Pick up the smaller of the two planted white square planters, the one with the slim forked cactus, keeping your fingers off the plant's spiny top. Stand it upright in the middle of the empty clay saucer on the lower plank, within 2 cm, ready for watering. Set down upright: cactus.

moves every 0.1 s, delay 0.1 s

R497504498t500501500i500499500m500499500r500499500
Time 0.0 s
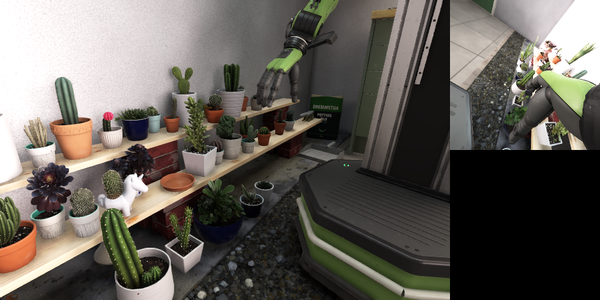C520 R540524422500600500423500436096t515488623i521606624m504606625r487607622e591437491

R493506496501498501500t500504501i500498501
R488508491503496504500t500509503i500495502m500496501
R481512486505493507500t500499500i500501500m500499500
R475515482506491509500i500501500
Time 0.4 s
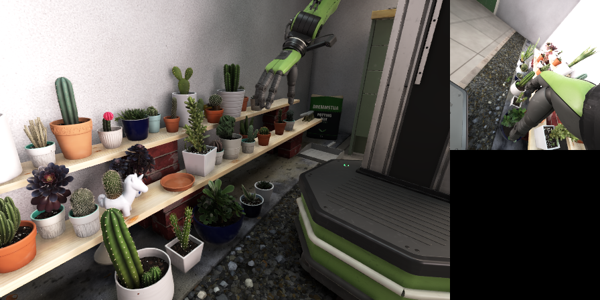C520 R537526419493600504427498432095t515493625i521602625m504604626r487606622e592442487

R472517481507490510500
R471517480508489510500
R470517479508488510500
R468517479508488509500
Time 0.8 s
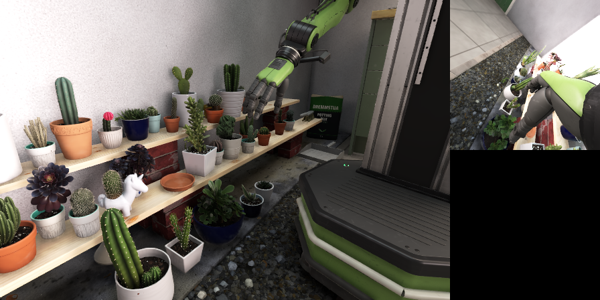C520 R526532412476596513440496420096t515489623i521604625m504605625r487606622e593454475

R467516480508489509500
R467515481508488508500
R468515482509488508500
R467515483509488508500
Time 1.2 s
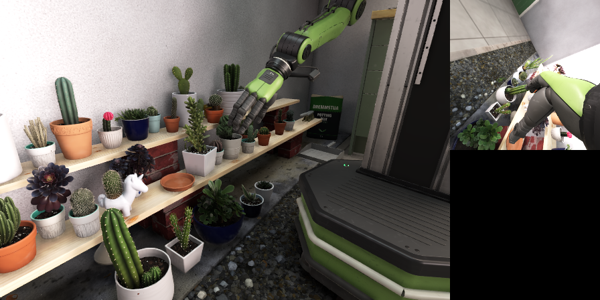C520 R515538403460589521454500411096t515489623i521604625m504605625r487606622e590464462

R467515484508488508500
R468515485508488508500
R468514486509488508500
R468514486509488508500
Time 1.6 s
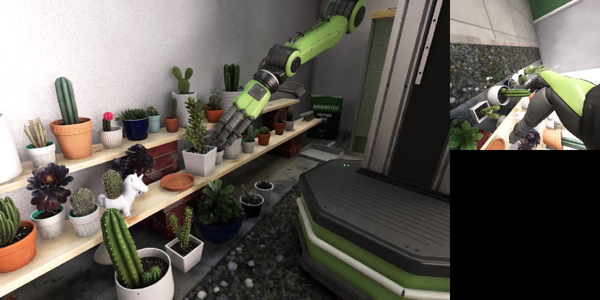C520 R503544395445580524470508405096t515489623i521604625m504605625r487606622e583470449

R470513486508488508500
R473512488508489507500
R476510492507491505500
R480508495505494504500
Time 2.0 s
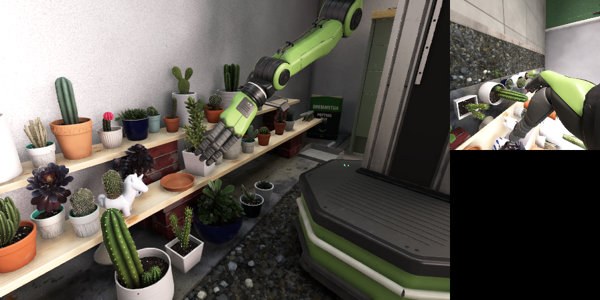C520 R494548388434571524482516403096t515489623i521604625m504605625r487606622e577472441

R486505499502496502500
R491503502
hold
hold
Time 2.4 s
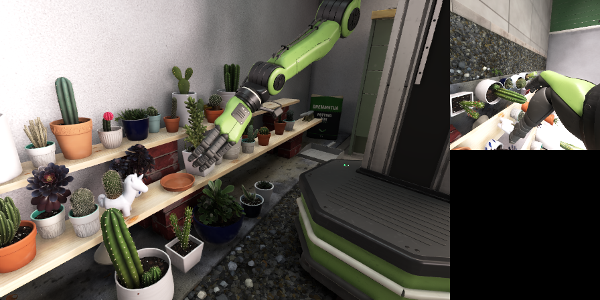C520 R491549386431568524485519403096t515489623i521604625m504605625r487606622e574473436

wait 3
R492502506
R491502507
R490502508500499500500
R490502507
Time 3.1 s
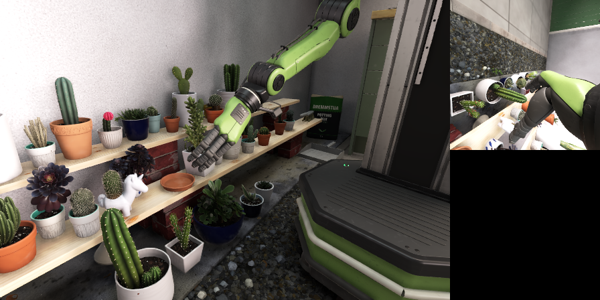C520 R490549387431568524485519403096t515489623i521604625m504605625r487606622e574473437

hold
R493501505500500499500
hold
hold
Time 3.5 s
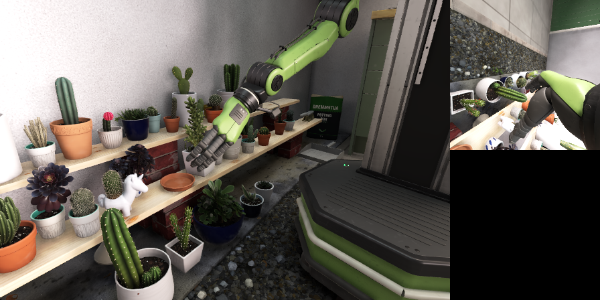C520 R489549387431568525485520403096t515489623i521604625m504605625r487606622e573473437

R493502504
R493504504
R493508504e500507502
R493514505e500513503
R494518505e501517503
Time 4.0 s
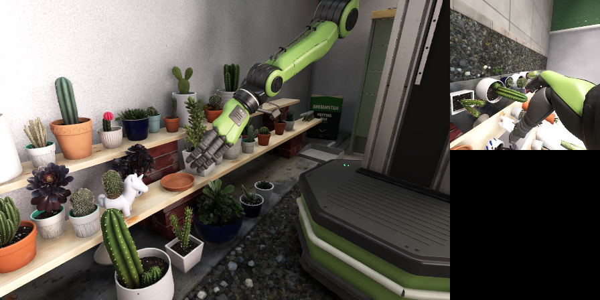C520 R489552387431568525485520403096t515489623i521604625m504605625r487606622e573476436

R494521505e500519502
R494524504e499521501
R493528504e498521499
R493526504e498521500
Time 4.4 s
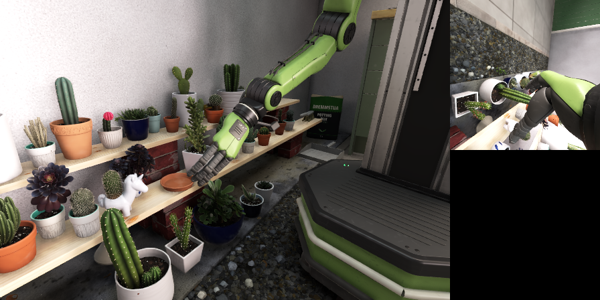C520 R489561387431568525485520403096t515489623i521604625m504605625r487606622e572485436

R494523504e500521502
R494522505e500521503
R494523505e500521503
R494522504e500521502
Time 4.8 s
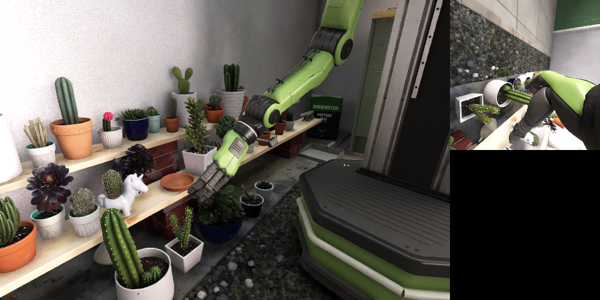C520 R489571388431568525485520403096t515489623i521604625m504605625r487606622e572494436

R494523504e500520502
R494522504e500520502
R494522504e500520502
R495522504e500520503
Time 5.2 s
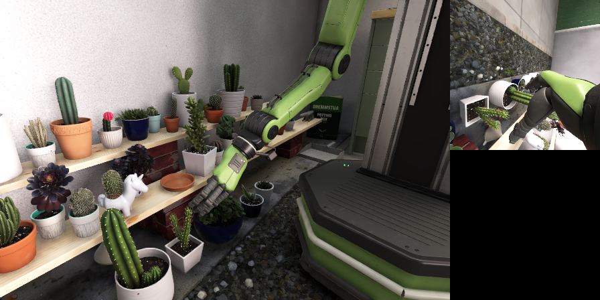C520 R489579387431568525485520403096t515489623i521604625m504605625r487606622e572501436

R495523504e500520502
R494521504e500520503
R494522504e500520503
R495521504e500520503
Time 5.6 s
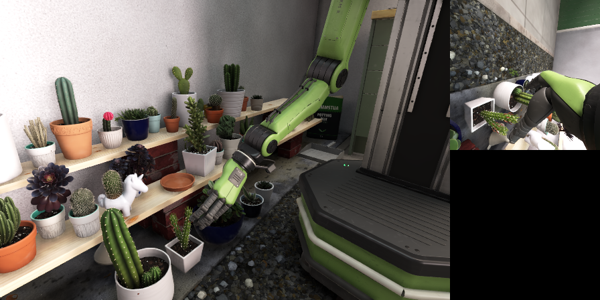C520 R489588387431568525485520403096t515489623i521604625m504605625r487606622e572510436

R495521504e500520503
R494522504e500520503
R494523504e499521502
R494522503e500520503
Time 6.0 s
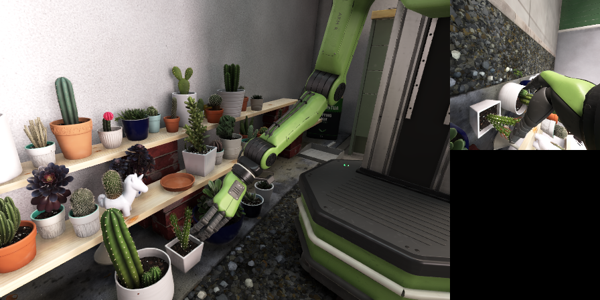C520 R489599388431568525485520403096t515489623i521604625m504605625r487606622e572522436

R495522503e500520502
R495522503e500520503
R495522504e500521503
R495522504e500521503
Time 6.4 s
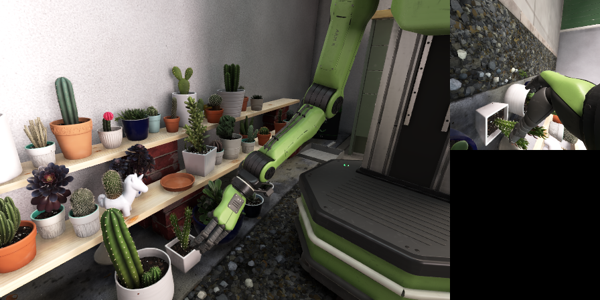C520 R489608388431568524485520403096t515489623i521604625m504605625r487606622e573531436

R495520504e500520504
R495516503e501519505
R495512503e501514505
R496508504e500507504
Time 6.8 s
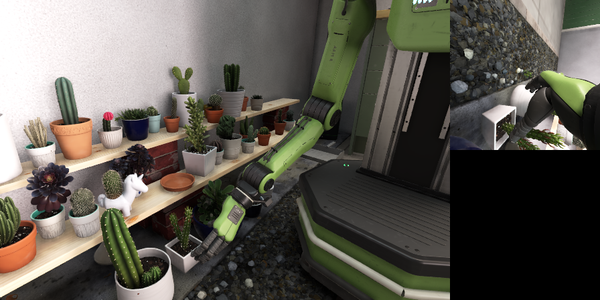C520 R489615388431568525485520403096t515489623i521604625m504605625r487606622e573539436

hold
R495502503
R495502503
hold
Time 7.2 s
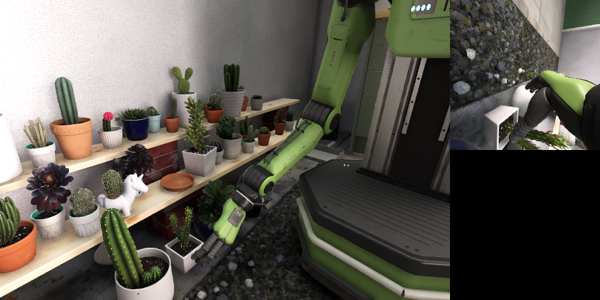C520 R489616388431568524485520403096t515489623i521604625m504605625r487606622e573540437

hold
R489508507499501499500
R481516511499503499500
R476521514499503499500
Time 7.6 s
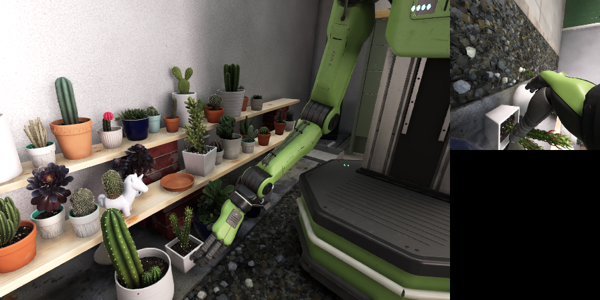C520 R487618389431568525484519403096t515489623i521604625m504605625r487606622e572540436

R474523516500504500500
R474524517500504500500
R475523515500504499500
R478520513500503499500
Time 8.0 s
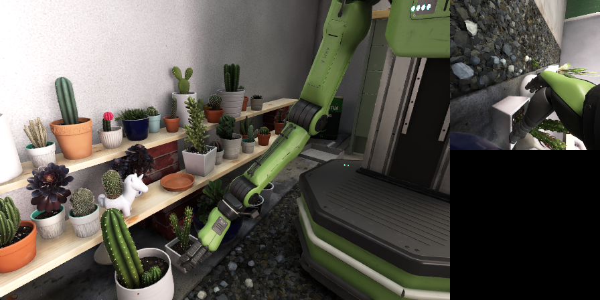C520 R477628395433568530477519405096t515489623i521604625m504605625r487606622e557538427

R482517511500503500500
R486514510
R489511507500502499500
hold
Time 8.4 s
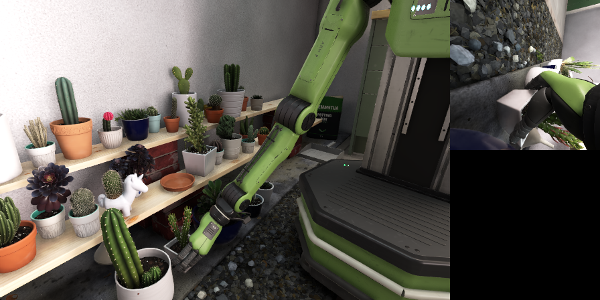C520 R473632398434568533473519406096t514488623i521604625m504605625r487606622e547535420

R494506503
hold
R494504503t500504501i500494501m500496500r500496500
Rt501500500i500486501m500488500r500488500
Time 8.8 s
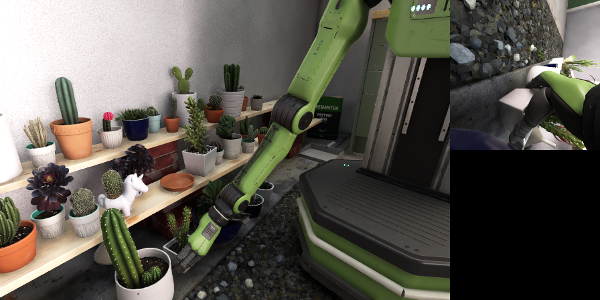C520 R473633398435568533473519406096t515489623i521602625m504604625r488604622e547535419

Rt500499500i500487500m500488500r500488500
Ri500504500m500488500r500489500
Rm500488500r500488500
Rt500507502i500493500m500499500r500496500
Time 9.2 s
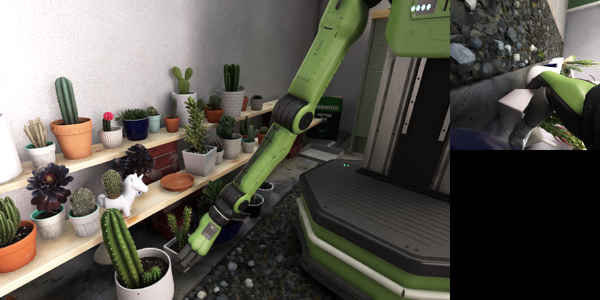C520 R473633398435568533473519406092t515488623i521601626m504588625r488588622e547535419

Rt500523504i499480500m500499499
Rt500538504i499476499m500494499r500502500
Rt501541502i499478499m500491499
Rt501539500i499473498m500486498r500498500
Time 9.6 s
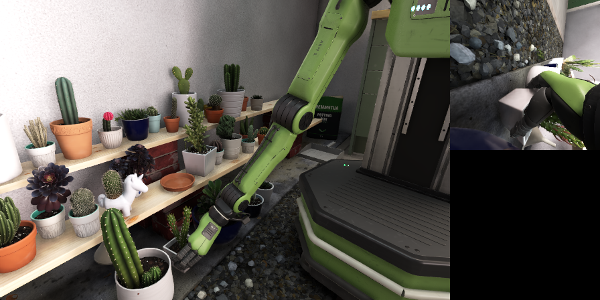C520 R473633398435568533473519406079t515498625i521594625m504590625r488588622e547535419

Rt501536500i499471498m501484498r500495500
Ri500470498
Rr500494500
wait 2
R494500503
R495494503
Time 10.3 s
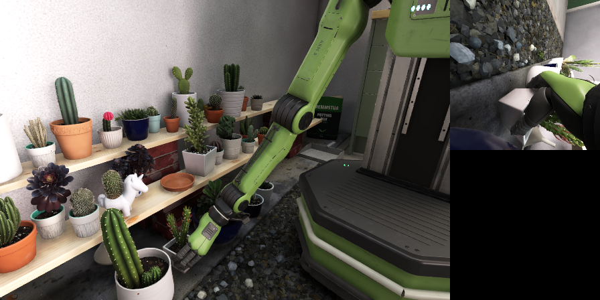C520 R472632398435568533473519406077t516499625i522593625m504589625r487586622e547535419

R495486503500499500500
R494478503
R494469503t498534500i498473498m500485498
R495462503499500500500
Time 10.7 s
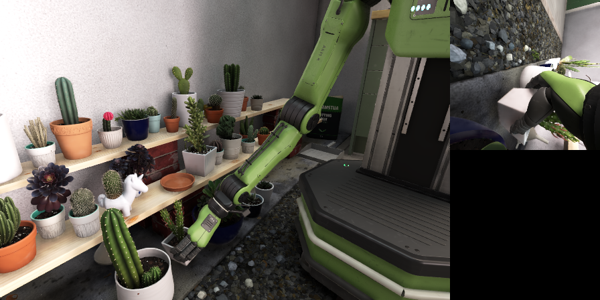C520 R473622398435568533474520406074t517500626i522590625m504588625r487587622e557538432

R495456503499501500500
R495453503t496533500i499476499r501494499
R495451505500501500500
R495451506500502500500
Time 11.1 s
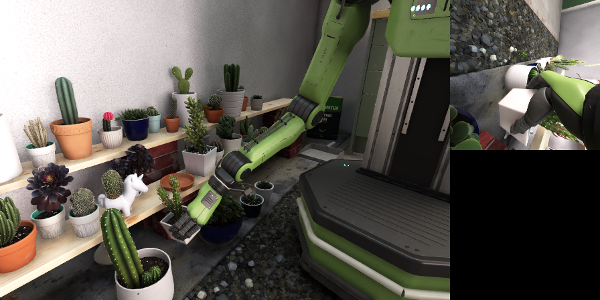C520 R473603398436568534472520406074t516500626i521590625m504588626r487588622e563536445

R496452506499502500500
R497456506499502500500
R497461507500502500500
R497467507500502500500
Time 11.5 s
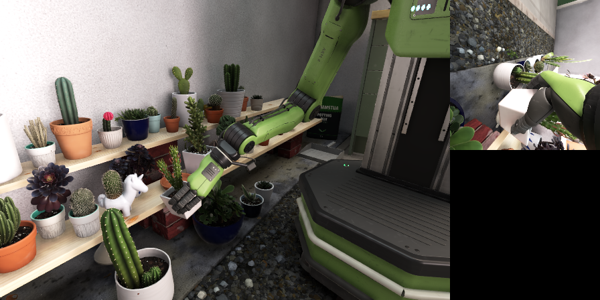C520 R475586400437568536468519407074t516500626i521590625m504588626r487588622e564534452

R496474506500502500500t496532500
R496481506500502500500
R495489505
hold
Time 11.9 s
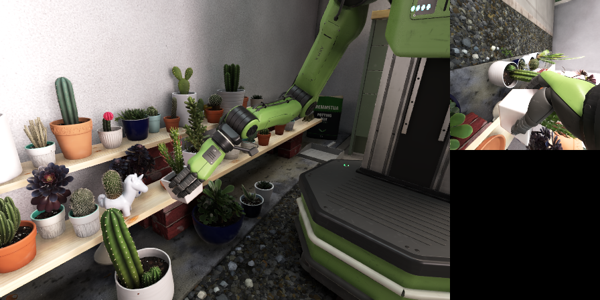C520 R476576401438568538465519408074t515500626i521590625m504588626r487588622e562531458

hold
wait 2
R495497501
R496496500
hold
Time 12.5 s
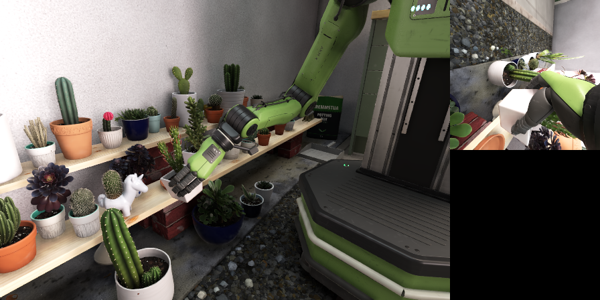C520 R476576401438568538465519408074t515500626i522590625m504588626r487588622e562531458

hold
hold
R494499511498496503500
R493499519496492507500t498531500r502492500
R492499525496491507500
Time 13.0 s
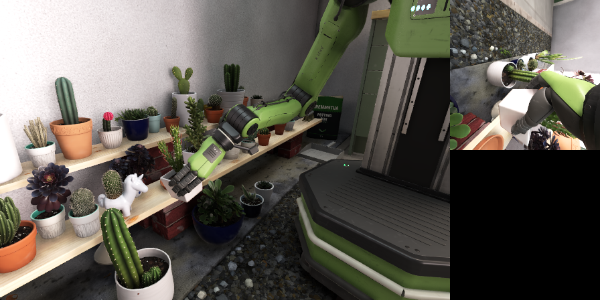C520 R475576403434566534468516407074t515500626i522590625m504588626r487588622e563528464

R491499528496490506500
R490500531497490504500
R488501533498490503500
R485501535499490501500
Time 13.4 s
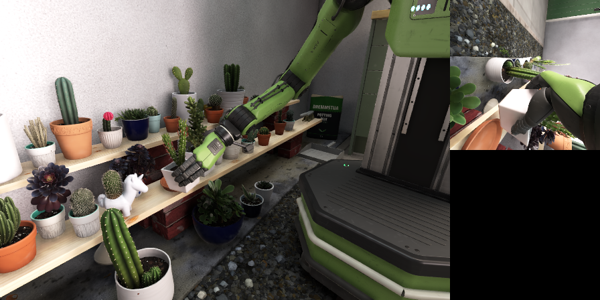C520 R473575416424562520481509402074t515500626i522589625m504588626r488588622e558513481

R484502536500490500500
R484504531500492500500
R484508526
R487515517500501501500
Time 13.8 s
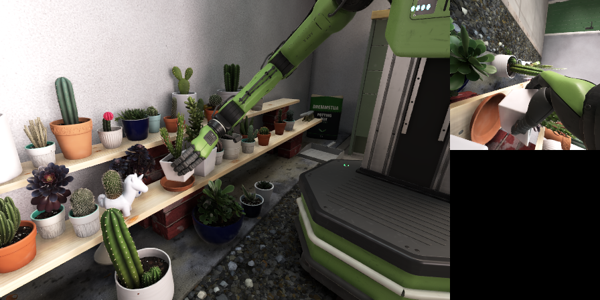C520 R468575429422562510494508401074t515500626i522589625m504588626r488588622e551502487

R490521508499504502500
R493523502498503503500
R495520499497501503500
R496516497
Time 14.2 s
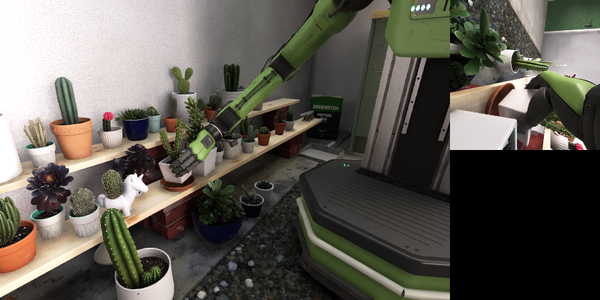C520 R465581435421561511491506401074t515500626i522589625m504588626r488588622e553507485

R495511497500501501500
R495508497t499531501i499475499r501493500
hold
hold
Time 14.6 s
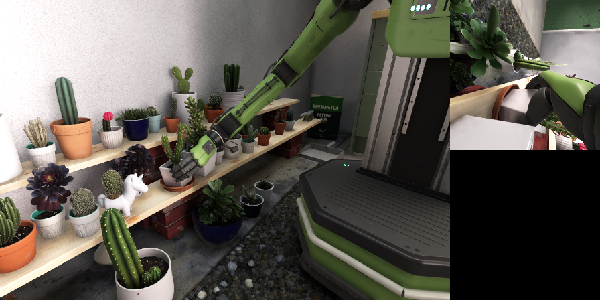C520 R466584435420559511490505401074t515500626i522590626m504588626r488588622e555511482

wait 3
R494505498t499515501i499487500m500492499r500497500
Rt499500500i500499500m500499500r500499500
Rt500499500i500501500m500501500r500502500
Rt499498500i500502500m500503500r500503500
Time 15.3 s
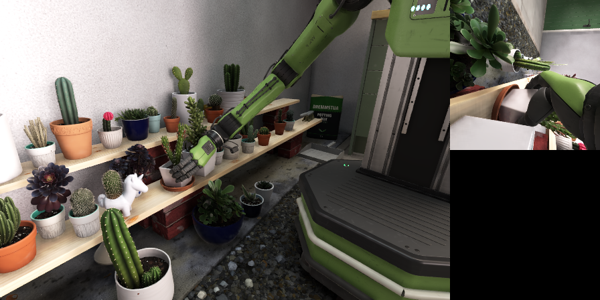C520 R466584435420559511490505401076t516499626i522591625m504589626r488589622e555511482

Rt499498500i500503501m500504500r500504500
Rt499496499i499508500m500509499r500510500
Rt500495498i499507500m500512499r500510499
Rt500493498i498504500m500508500r500507499
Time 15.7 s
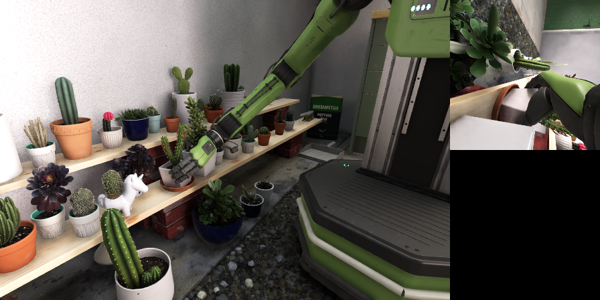C520 R466584435420559511490505401091t515493625i522601625m504597626r488598622e555511482

R496505498i498503499m500504500r500505499
R499503497500499499500t500498500i498503499r500503500
R504500495500498497500t500502501i499501500
R509497493501498496500i501499501
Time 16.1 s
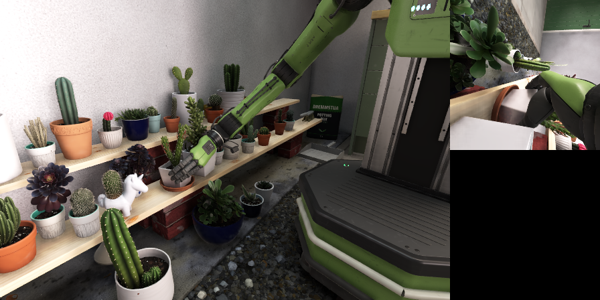C520 R467583434421560510491505401096t515488623i520606624m504604626r487604621e555509484

R515492489503498494500
R520487486504498492500
R523484483505499492500
R522483483507501493500
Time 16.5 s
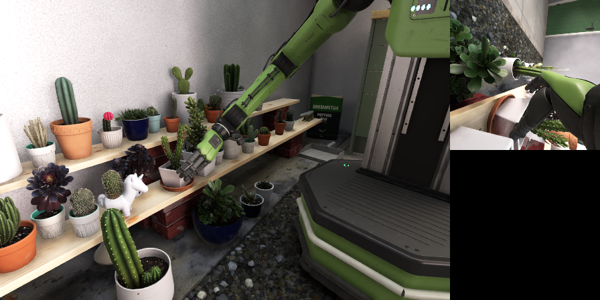C520 R476577430426567511494510401096t515490624i521602625m504604625r487604622e553498490

R518484485506503495500
R514487487505503497500
R509492491503502498500
hold
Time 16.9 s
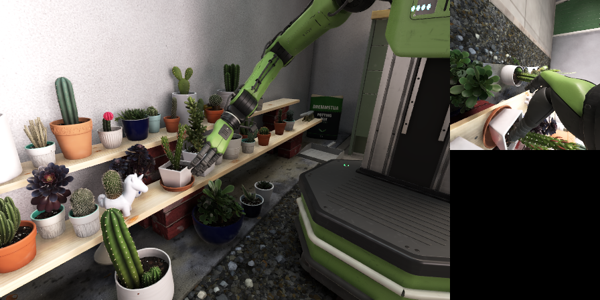C520 R484570425431570520492519402096t515490624i521602626m504604625r487604622e549492492

hold
hold
hold
hold
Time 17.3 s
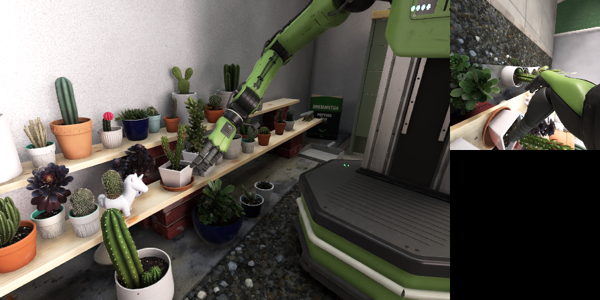C520 R485569424432570520491520402096t515490624i521602626m504604625r487604622e549492492

hold
hold
R499503499
hold
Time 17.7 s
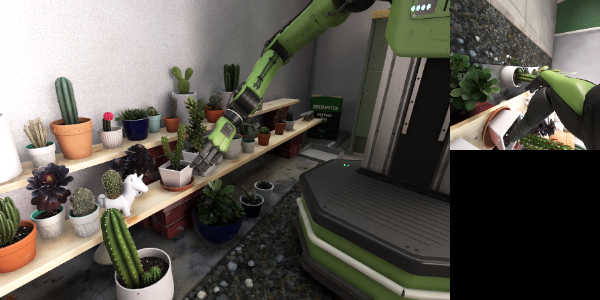C520 R485569424432570520491520402096t515490624i521602626m504604625r487604622e549492492

hold
hold
hold
hold
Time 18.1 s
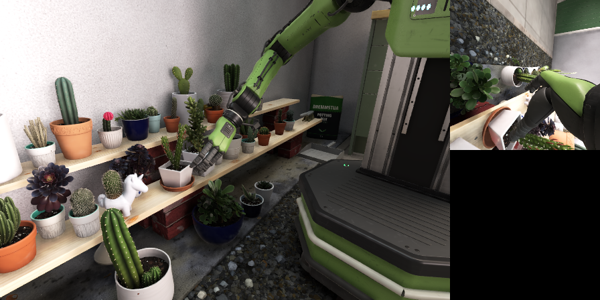C520 R485569425432570520491520402096t515490624i521602626m504604625r487604622e549492492

done
